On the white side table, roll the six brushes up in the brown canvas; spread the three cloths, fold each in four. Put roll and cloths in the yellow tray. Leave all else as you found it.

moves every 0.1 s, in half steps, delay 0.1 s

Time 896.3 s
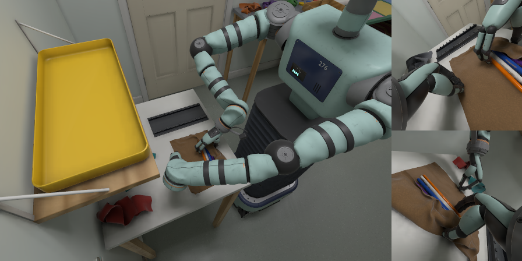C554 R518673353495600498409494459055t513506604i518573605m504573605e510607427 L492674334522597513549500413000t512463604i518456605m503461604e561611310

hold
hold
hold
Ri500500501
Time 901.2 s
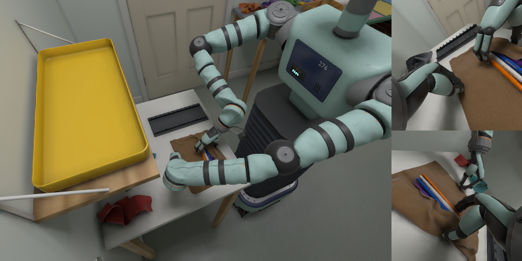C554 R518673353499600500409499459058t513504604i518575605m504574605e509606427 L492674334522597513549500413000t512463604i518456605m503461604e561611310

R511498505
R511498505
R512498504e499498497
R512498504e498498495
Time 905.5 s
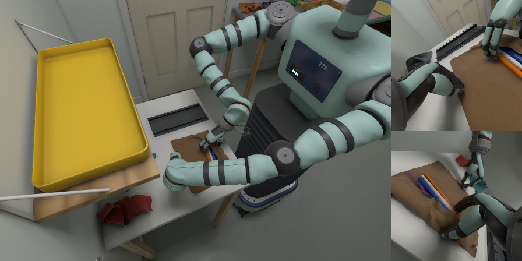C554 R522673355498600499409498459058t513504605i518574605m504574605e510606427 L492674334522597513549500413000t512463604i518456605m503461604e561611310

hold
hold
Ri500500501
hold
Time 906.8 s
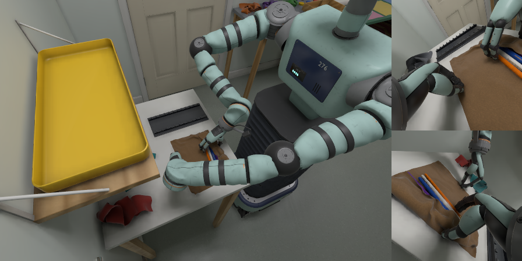C554 R522673355498600499409498459058t513504605i518575605m504574605e510606427 L492674334522597513549500413000t512463604i518456605m503461604e561611310

L509482496t501499499i500501500m500497501
Ri500499500 L509474496t500509500i500492500m499488501
L512470495t500517500i500487500m500483501
L512470495t500518500i500486500m500483500
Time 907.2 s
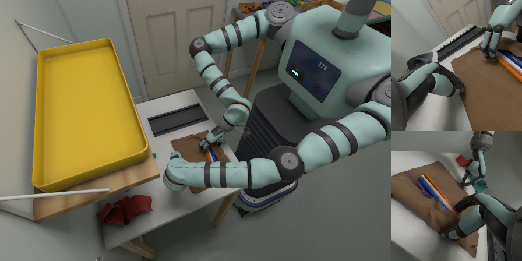C554 R522673355498600499409498459058t513504605i518575605m504574605e510606427 L493671333523597512549500413000t513464604i518455606m503457605e563610305

L512476495t500501500i500499500m501500500
L513482493501498498500t500501500i500499500m500500499e504490482
L513488493501496498500t500504500i500496500m500496500
L515490492503492499500t500512500i500488500m500487500
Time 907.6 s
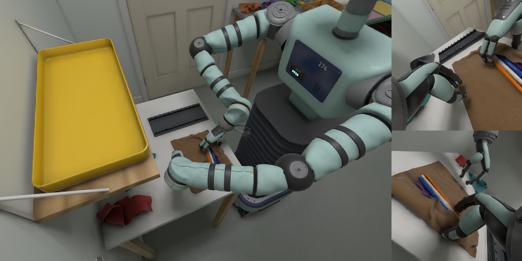C554 R522673355498600499409498459058t513504605i518574605m504574605e510606427 L495666332523597513549500413016t513475604i518446606m503447606e565609299

L518490491504488497500t500517500i500484500m500483500
L520490492504484497500t500516500i500485500m500485500
L521492493504482496500
L524492492506480496500m500495500
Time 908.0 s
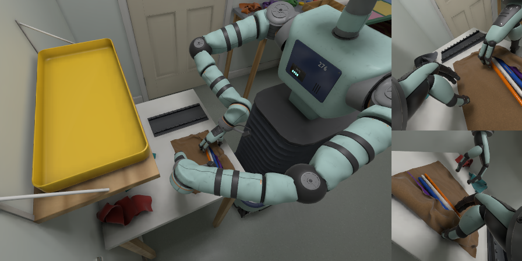C554 R522673355498600499409498459058t513504605i518574605m504574605e510606427 L498665330523596516557501418048t512490605i518431606m503430606e570609291

L525492490506476496500
L527492491505474494500
L526492493507472495500
L529494492507470495500
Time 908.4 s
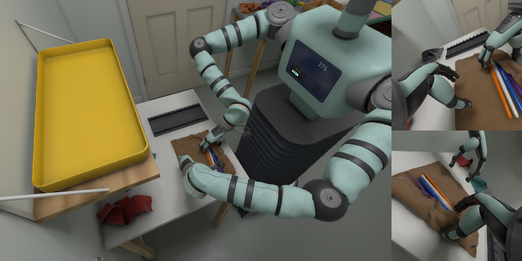C554 R522673355498600499409498459058t513504605i518574605m504574605e510606427 L503664328523594524571501429058t512496605i518426606m503426605e577609282

L529494492507468495500
Ri499499500 L528494494507468495500e534486468
L530494495507468495500
L530494495507468495500
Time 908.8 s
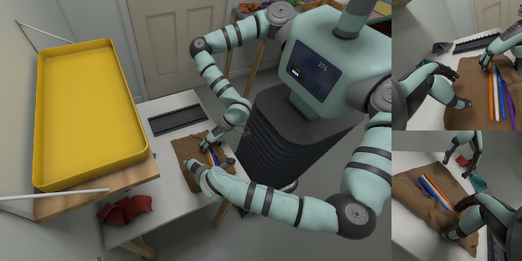C554 R522673355498600499409498459058t513504605i518574605m504574605e510606427 L509663327519592534586501449058t512496605i518426606m503426605e586607273

Ri500499500 L530494495507468495500
L529494496507468495500
L528496498507470495500
Ri501499500 L527496500504470496500
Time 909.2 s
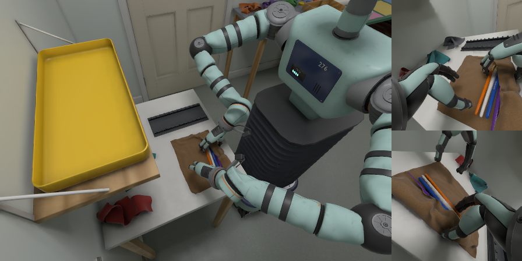C554 R522673355498600499409498459058t513504605i517574605m504574605e510606427 L515662325513589543596500472058t512496605i518426606m503426605e594602267

L526496502504472496500
L525496504504474496500
L524496505504474497500
L520496505504478497500
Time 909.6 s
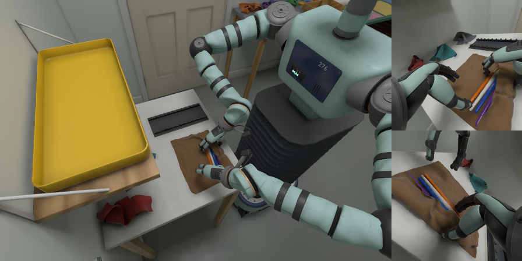C554 R522673355498600499409498459057t513504605i518574605m504574605e510606427 L520662325506587548600497493058t512496605i518426606m503426605e599599264

L518498504501480498500
L516500508501482498500
L515502510501482498500
L516506513500482500500
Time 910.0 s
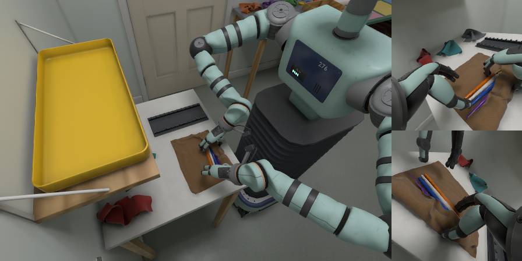C554 R522673355498600499409498459057t513504605i518574605m504574605e510606427 L524662326499587550600496509058t512496605i518426606m503426605e604603263

Ri499500500 L516508513500484500500
Ri500501500 L513508511500484500500
Ri500501500 L511510510500486500500
Ri501500500 L509512509500490500500
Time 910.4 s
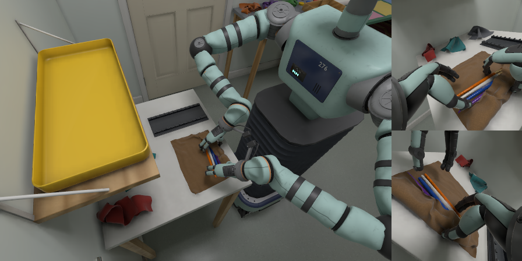C554 R522673355498600499409498459058t513504605i517574605m504574605e510606427 L526664328493587550597496522058t512496605i518426606m503426605e607609264

L505510507500494500500
Ri500499500 L503510504
L503514504499500502500
L503514504498500504500
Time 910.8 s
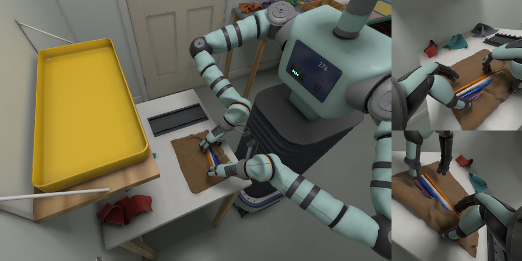C554 R522673355498600499409498459058t513504605i518575605m504574605e510606427 L527667329490586549596495527058t512496605i518426606m503426605e609613265

L501514503
L501514503499500502500e498506504
L502512501
L502508501499500502500
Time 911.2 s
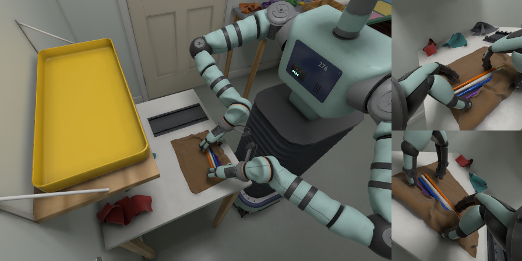C554 R522673355498600499409498459058t513504605i518574605m504574605e510606427 L527671329489587549596497527058t512496605i518426606m503426605e609616266

L501504503
hold
hold
hold
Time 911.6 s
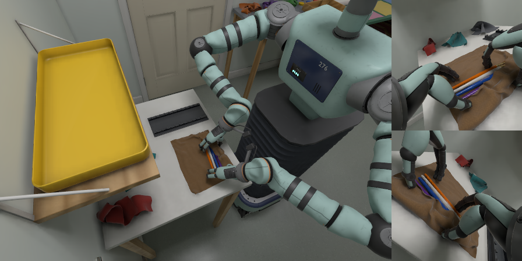C554 R522673355498600499409498459058t513504605i518574605m504574605e510606427 L527672329488587548596498527058t512496605i518426606m503426605e610617266

Lt500498500i500499500
L502498501499502502500t500495500i500501500m500502500
hold
Lt500496500i500502500
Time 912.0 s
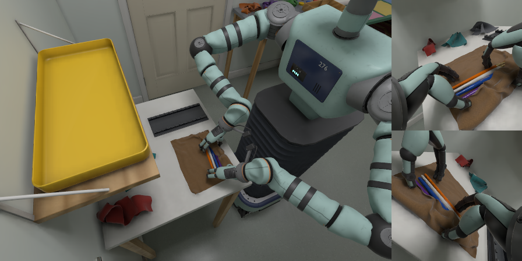C554 R522673355498600499409498459058t513504605i518574605m504574605e510606427 L527672329488587548596499526055t513494605i518426606m503426606e610617266

L501496503t500497500i500503500m500502500
L501496503499502502500t500497500
Lt500497500i500502500m500502500
Lt500497500i500502500m500503500
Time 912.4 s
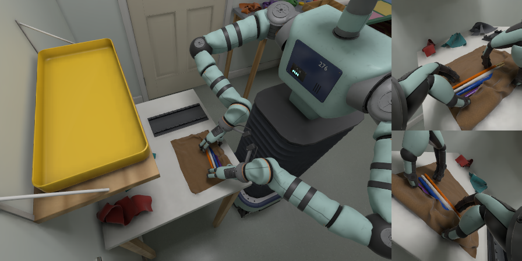C554 R522673355498600499409498459058t513504605i518574605m504574605e510606427 L527672329488587548597500526049t513490605i518429606m503428606e610617266

L502496501500502500500t500497500i500502500
Lt500497500i500502500
Lt500497500i500503500m500502500
Lt500501500i500500499m500501500
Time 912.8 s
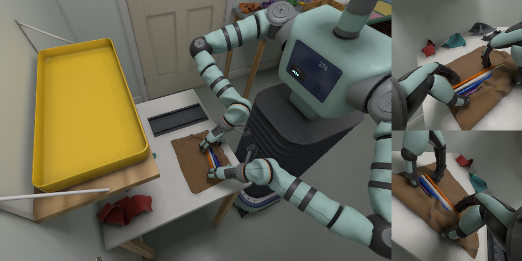C554 R522673355498600499409498459058t513504605i518574605m504574605e510606427 L527672329488587548597500525044t513487605i518431606m503431606e610617266

Lt500498500i500505500m500505500
Lt500499500i500501500m500501500
Lt500496499i500503500m500501499
Lt500499500m500502500
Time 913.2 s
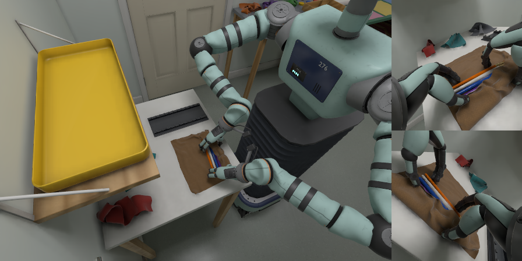C554 R522673355498600499409498459058t513504605i518574605m504574605e510606427 L527672329488587548597500525040t513486605i518434605m503434606e610617266

Lt500498500i500502500m500502500
Lt500498500i500503500m500503500
Lt500497500
Lt499500500i500501500
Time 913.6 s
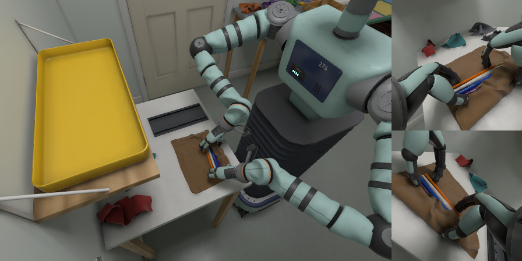C554 R522673355498600499409498459058t513504605i518574605m504574605e510606427 L527672329488587548597500525035t513484604i518437605m503436605e610617266

hold
hold
Lt500501500
hold
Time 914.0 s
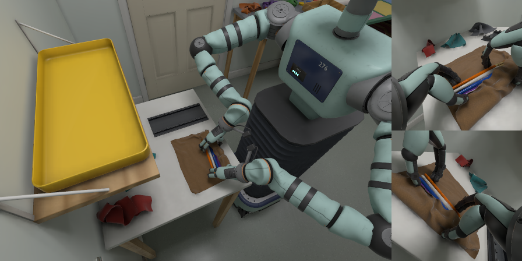C554 R522673355498600499409498459058t513504605i518574605m504574605e510606427 L527672329488587548597500525035t513484604i518437605m503437605e610617266

Lt500501500
hold
hold
Lt500499500
L501496503499502502500t500496500i500504500m500504500
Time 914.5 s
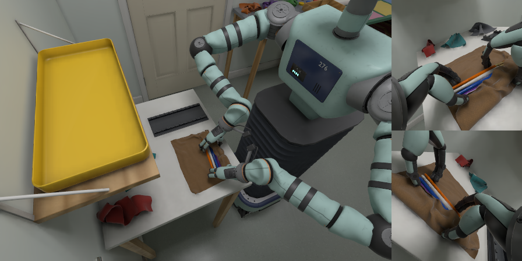C554 R522673355498600499409498459058t513504605i518574605m504574605e510606427 L527672329488587548597500525036t513485604i518437605m503437605e610617266

L501496503498506504500t500490500i500510500m500510500
L501496503500506504500t500488500i500512500m500512500
Lt500499500i500502500m500501500
Lt500496499i500503499m500501499
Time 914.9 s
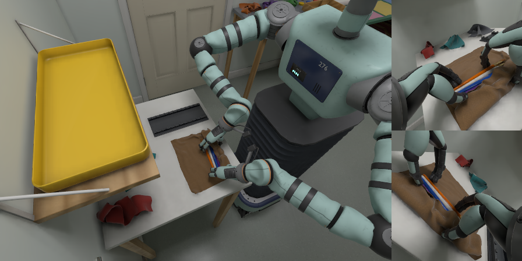C554 R522673355498600499409498459058t513504605i518574605m504574605e510606427 L527672329488587548598502522021t513478605i518445606m503444605e610616266

Lt500496499i500502499m500501499
hold
Lt500501500i500499500m500500501
Lt500501500i500499500m500499500
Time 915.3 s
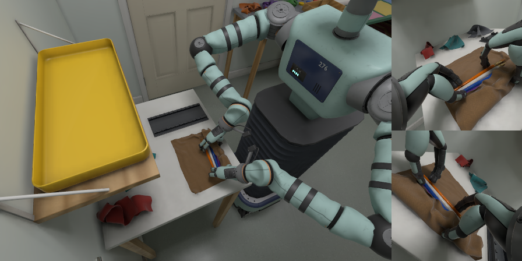C554 R522673355498600499409498459058t513504605i518574605m504574605e510606427 L527672329488586549598502522015t513474604i518448605m503445605e610616266

Lt500498500i500501500m500501500
hold
Lm500501500
Lt500497500m500501500
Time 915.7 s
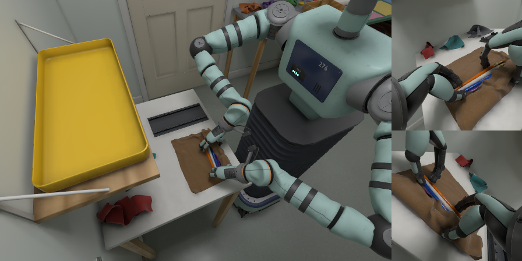C554 R522673355498600499409498459058t513504605i518574605m504574605e510606427 L527672329488586549598502522015t513474604i518448605m503445605e610616266

Li500501500m500502500
L501498503
Lt499498499i500501500
Li500502500m500502500
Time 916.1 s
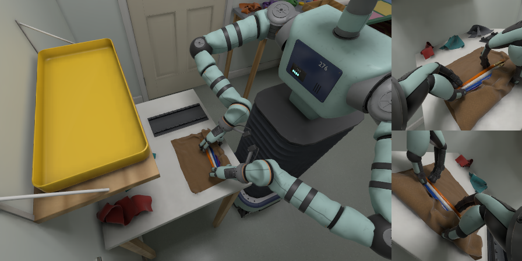C554 R522673355498600499409498459058t513504605i518574605m504574605e510606427 L527672329488586549598502522011t514471604i518450605m503447605e610616266

hold
hold
hold
hold
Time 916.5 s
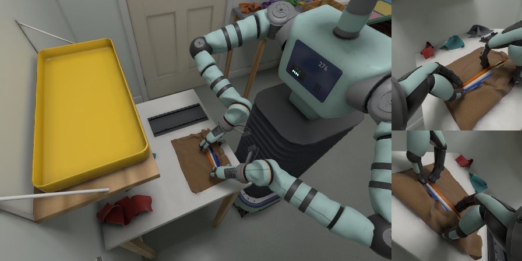C554 R522673355498600499409498459058t513504605i518574605m504574605e510606427 L527672329488586549598502522008t513470603i518451605m503448605e610616266

hold
hold
L499496502502500496500t500502501i500497500m500499500
L497496501503500495500t500506501i500494501m500497500
L496494498502498492500t500507501i500493501m500496500
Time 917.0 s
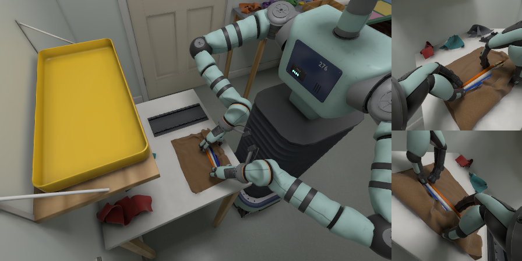C554 R522673355498600499409498459058t513504605i518574605m504574605e510606427 L527672329489586549598501522008t513470603i518451605m503448605e610616266

L496494498502498492500
L497494501504498493500m500498500
L499492502505496489500t500507500i500493500m500493500
L502492501506496487500t500512500i500488500m500488500
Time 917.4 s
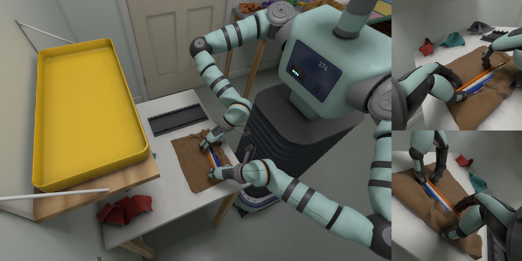C554 R522673355498600499409498459057t513504605i518574605m504574605e510606427 L526671329493586551597495523020t513477604i518444606m503445605e607613265

L504492502506496487500t500512500m500489500
L504492504507496486500t500508500
L504492504508496484500
L505492503507494486500
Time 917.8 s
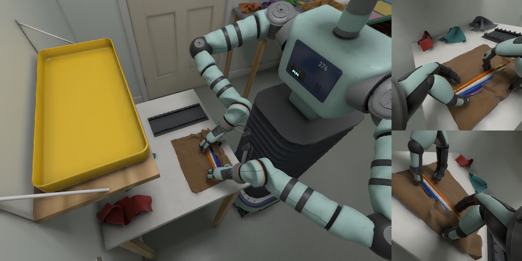C554 R522673355498600499409498459057t513504605i518574605m504574605e510606427 L527670329500583555595483525042t513488604i518433606m503433605e605610265

L505492503505496489500
L506494505504498493500t500502500i500498500m500498500
L506496505504498497500t500507500i500492500m500493500
L507498504502498501500t500513500i500487500m500487500
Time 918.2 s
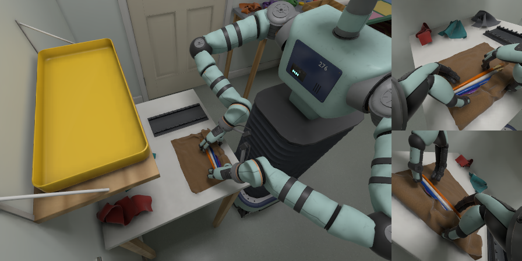C554 R522673355498600499409498459057t513504605i518574605m504574605e510606427 L528669330505580559593474527045t513489604i518432606m503432605e603608265

L509498504500498504500t500513500i500488500m500487500
L509498504501498507500
L508498506501498507500t500504500
L508498506501498507500m500499500
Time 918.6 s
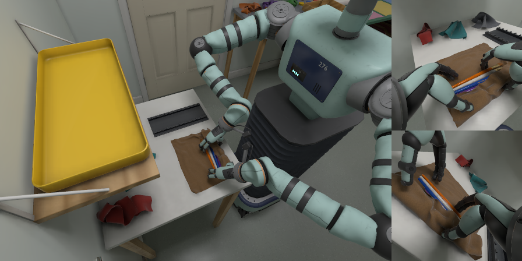C554 R522673355498600499409498459057t513504605i518574605m504574605e510606427 L530669331502580560593476529072t513503604i518419606m503419605e605609264

L510500507500498509500
L508500506500498509500
L509502504500498509500
L509502504499498511500t500502500i500497500m500497500
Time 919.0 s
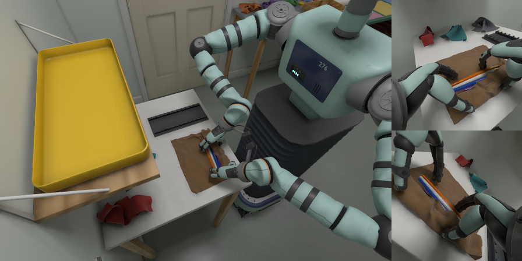C554 R522673355498600499409498459057t513504605i518574605m504574605e510606427 L531670332496579561594482530074t512504604i518418606m503417605e609613264

L506500505499500511500
L506502505498500513500t500502500m500498500
L506504505497500514500
L506506505496500516500
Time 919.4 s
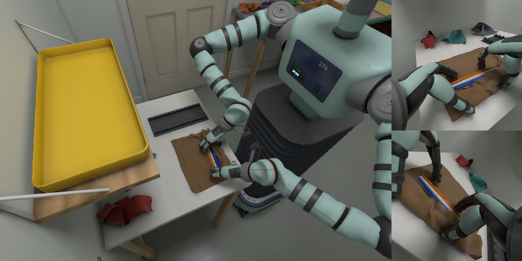C554 R522673355498600499409498459057t513504605i518574605m504574605e510606427 L532671332489579560595490531079t512506604i518415606m503415605e613617265

L504506504496500516500
L504506504496500516500
L504504504498500513500
L504502504498500508500
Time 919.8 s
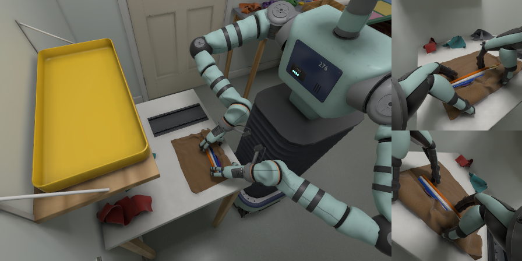C554 R522673355498600499409498459057t513504605i518574605m504574605e510606427 L533673333480579558595502530079t512506604i518415606m503415605e619623267

L503500504497500505500
hold
hold
L500498500t500498500m500502500
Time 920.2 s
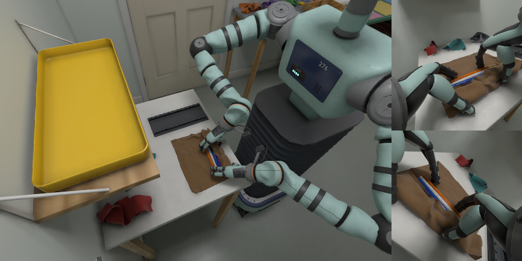C554 R522673355498600499409498459057t513504605i518574605m504574605e510606427 L533673333476579557595507530079t512506604i518415606m503415605e621626268

Li500499500m500501500
L499496502499500502500t500496501i500501500
Rt500501500 L497496501t500496501m500501500
R501498503t500503500i500497500m500499500 L498498499499502502500
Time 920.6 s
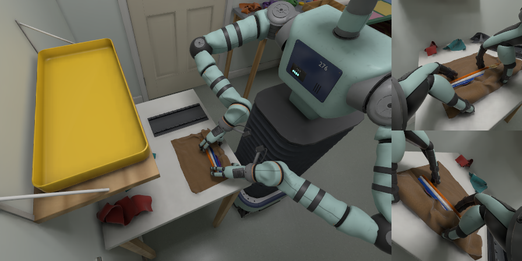C554 R522673355498600499409498459057t513504605i518574605m504574605e510606427 L532673333476579557595507530075t513504605i518417606m503416605e621626268

R499498502t500501500i500499500 L498498499
Rt500503500i500497500m500498500 L498498499e493494496
Rt500499500i500499500m500499500 L497498501501500503500i500497499e494496499
Rt500500499i500501500 L496496500e496498500
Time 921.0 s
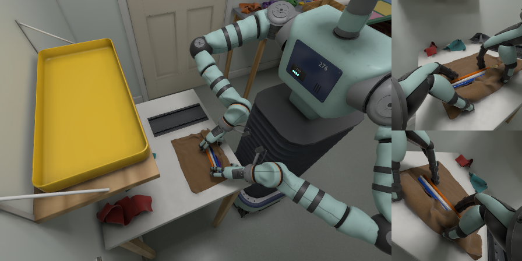C554 R522673355498600499409498459054t513506605i518572605m504573605e510606427 L532673332476579557595508529071t513502605i518420607m503417605e620625268

Rt500499500i500499500 Le496498500
R500498500t500504500i500497500m500498500 L497498501
Rt500501500i500499500m500499500 L497498501499502502500
R499498502501500498500t500505500i500498500m500499500 L498498499
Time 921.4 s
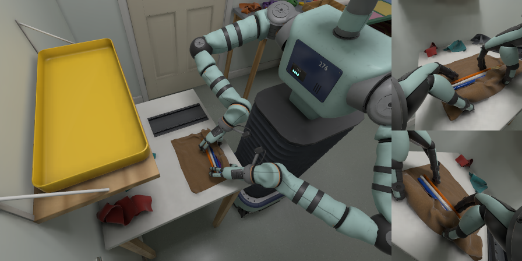C554 R522673355498600499409498459053t513506604i518571605m504572605e510606427 L531673332475578557595509529071t513502605i518420607m503417605e620625268

R497496501502500496500t500505500i500498500m500499500 L498498499
Ri500497500 L497498501
R498496499502500496500t500504500i500497500m500498500 L497498501
R497498501502500496500t500504500i500497500m500498500 L497498501500502500500
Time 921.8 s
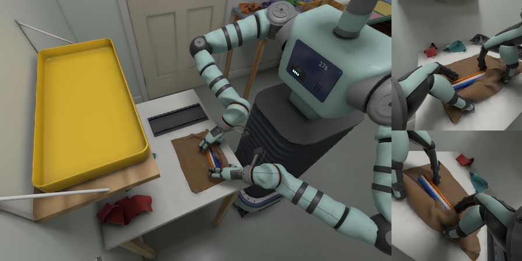C554 R521673354500600500409500459049t513509604i518570605m504571605e509606427 L530673332475578557595509528071t514502605i518420607m503417605e619624268

R497498501502500496500t500504500i500497500
R497498501500500496500t500504500i500497500m500498500 L498496499
R497496501500500496500i500497500 L498496499
R497496501502500496500t500503500i500497500m500498500 L497496501
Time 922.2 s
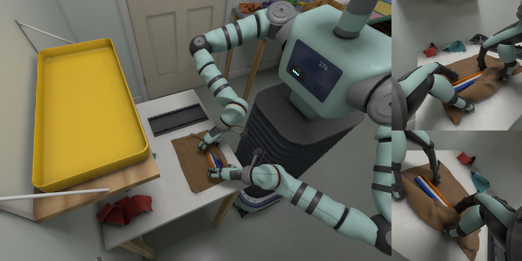C554 R521673354504600501409504459044t513512605i518568605m504569606e509605427 L530673331476578558596509528071t513502606i518420607m503417605e619623267

R498496499502500496500t500503500i500497500m500498500 L497496501
R498496499502500496500t500503500i500497500m500498500
Rt500503500i500497500m500498500
Rt500504500i500497500m500498500
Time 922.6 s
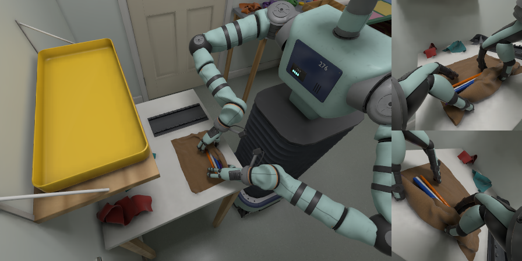C554 R520673354506600503409507459040t513514605i518566605m504567606e509604427 L529673331476578557596509528071t513501606i518420607m503417605e618623267

R499498502500500500500t500500499i500499500 L499498502
Rt500499500
hold
hold
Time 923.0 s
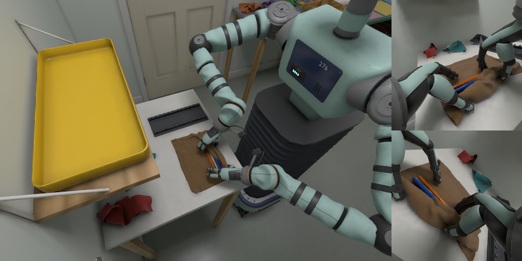C554 R520673354507600503409507459039t513514604i518564605m504565606e509604427 L529673331476578557596509528071t513501606i518420607m503417605e618623268

L502496501
hold
hold
Rt500501500
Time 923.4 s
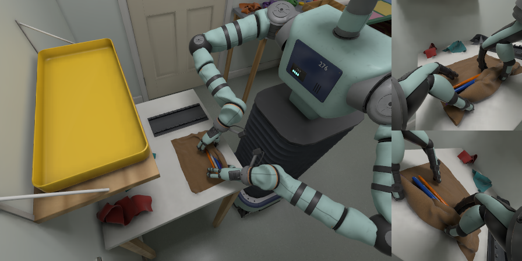C554 R520673354507600503409507459039t512513605i518564605m504565606e509604427 L529673331476578557596509528071t513501606i518419607m503417605e618623267

Ri500501500 Lt500499499i500498499m500505500
Rt501502500 Lt500494499i500504499m500510500
Lt500493499i500505499m500512500
Lt500491499i500504498m500512500
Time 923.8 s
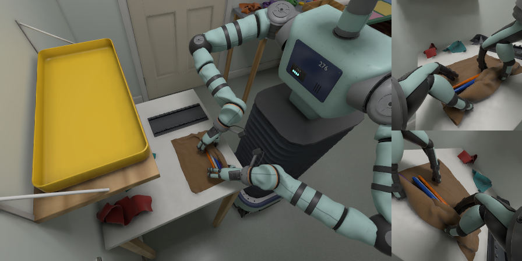C554 R520673354507600503409507459039t513513605i518565605m504565606e509604427 L529673331476578557596509528063t513498605i518422607m503423605e618623267

Ri500499500 Lt500490500i500506499m500511500
Lt500496500i500509500m500505500
Lt500496500i500510500m500504500
Lt500497500i500504500
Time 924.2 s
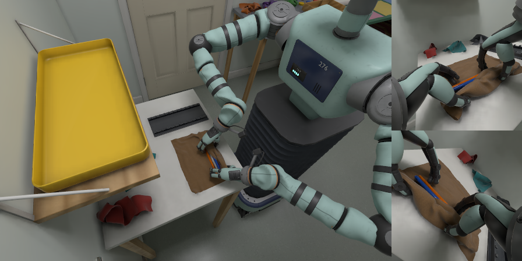C554 R520673354507600503409507459039t513514605i518565605m504565606e509604427 L529673331476578557596509528044t513489605i518431606m503434605e618623267

Li500504500
Ri500499500 Lt500499500m500501500
Rt499501499 Lt500497499i500504499m500502499
Lt500496499i500504499m500503499
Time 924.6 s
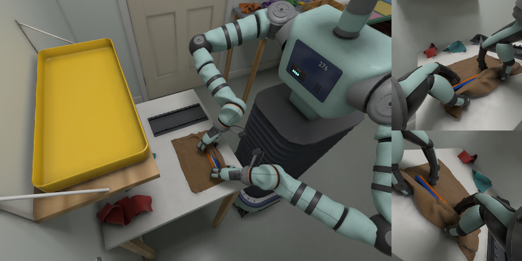C554 R520673354507600503409507459039t513514605i518565605m504565606e509604427 L529673331476578557596509528039t513487605i518436606m503436605e618623267

Ri500499500
Lm500502500
Lm500502500
hold
